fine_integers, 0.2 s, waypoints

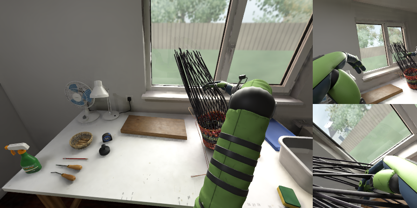R 442 -769 484, 78 59 -23, 60 -80 -1, 0, tips 15 58 142, 24 43 143, 5 32 139. L 666 148 519, -15 -72 -68, -42 67 -61, 118, tips 15 27 141, 23 -110 144, 6 -110 144. Head -40 29. Camera 42 -60 801, 67 -56 -49, -64 -77 0
44233,-76866,48432,-20815,-6894,-16460,0,1525,5783,14195,2353,4346,14252,505,3197,13857,66588,14843,51908,4977,-25830,10605,11810,1514,2747,14094,2311,-11018,14383,611,-11028,14370,-6997,5057

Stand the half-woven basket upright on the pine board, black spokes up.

43794,-79290,46979,-21368,-6268,-16753,0,1694,5778,14193,2055,3602,13921,520,3533,14116,66593,14829,51910,4977,-25826,10607,11810,1511,2746,14094,2315,-11016,14384,612,-11026,14370,-6997,5059
